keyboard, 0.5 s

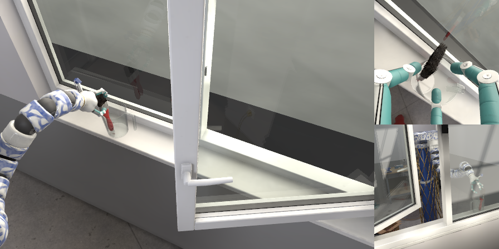R -378 956 1000, 27 68 68, 96 -11 -27, 54, tips 0 -36 146, 29 17 147, -30 17 147. Camera 1159, 0 74 67, 100 0 0

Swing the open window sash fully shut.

> a14 r61 s35 z2
